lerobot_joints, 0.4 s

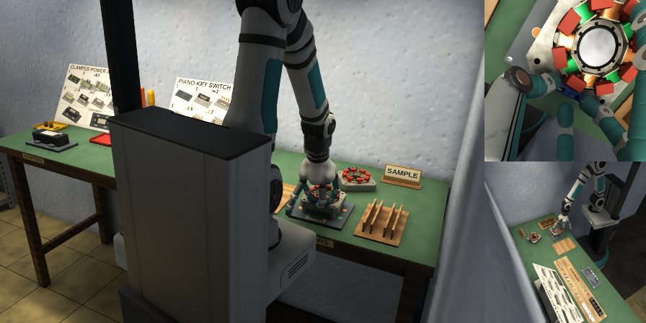R joints -5 5 140 3 23 100, 443 42 70, 20 4 -98, -13 -99 -6, 24, tips 0 -21 147, 92 -30 144, 13 20 147, -9 12 144, -91 -30 145. Torso joints 630. Base. Camera -499 -435 644, 72 57 -40, 63 -78 0
{"j1.pos": -5.4, "j2.pos": 4.9, "j3.pos": 140.0, "j4.pos": 2.9, "j5.pos": 23.3, "j6.pos": 100.5, "grip.pos": 15, "thumb_x.pos": 0.0, "thumb_y.pos": -21.4, "thumb_z.pos": 146.9, "index_x.pos": 91.8, "index_y.pos": -29.8, "index_z.pos": 143.9, "middle_x.pos": 13.2, "middle_y.pos": 20.2, "middle_z.pos": 147.2, "ring_x.pos": -8.5, "ring_y.pos": 12.1, "ring_z.pos": 143.7, "little_x.pos": -90.6, "little_y.pos": -29.9, "little_z.pos": 144.5, "t1.pos": 629.7, "forward.pos": 0.0, "left.pos": 0.0, "turn_left.pos": 0.0}

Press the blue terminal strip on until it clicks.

{"j1.pos": -5.4, "j2.pos": 2.5, "j3.pos": 139.9, "j4.pos": 2.7, "j5.pos": 25.7, "j6.pos": 100.8, "grip.pos": 17, "thumb_x.pos": 0.0, "thumb_y.pos": -22.3, "thumb_z.pos": 146.9, "index_x.pos": 93.8, "index_y.pos": -30.6, "index_z.pos": 142.9, "middle_x.pos": 14.4, "middle_y.pos": 21.4, "middle_z.pos": 147.4, "ring_x.pos": -9.5, "ring_y.pos": 14.1, "ring_z.pos": 143.7, "little_x.pos": -93.0, "little_y.pos": -30.0, "little_z.pos": 143.4, "t1.pos": 629.9, "forward.pos": 0.0, "left.pos": 0.0, "turn_left.pos": 0.0}
